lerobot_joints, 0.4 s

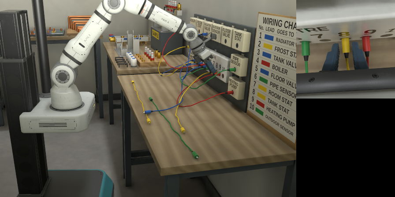R joints -4 32 86 8 29 -13, 768 62 132, 55 11 -83, 19 -98 0, 23. Torso joints 333. Base. Camera 417 -1463 526, 2 94 -33, 100 -2 0
{"j1.pos": -3.7, "j2.pos": 31.5, "j3.pos": 85.9, "j4.pos": 8.2, "j5.pos": 29.1, "j6.pos": -13.4, "grip.pos": 21, "t1.pos": 332.6, "forward.pos": 0.0, "left.pos": 0.0, "turn_left.pos": 0.0}

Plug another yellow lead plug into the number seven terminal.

{"j1.pos": -3.6, "j2.pos": 30.4, "j3.pos": 86.6, "j4.pos": 8.3, "j5.pos": 29.6, "j6.pos": -13.6, "grip.pos": 21, "t1.pos": 332.7, "forward.pos": -0.1, "left.pos": 0.0, "turn_left.pos": 0.0}
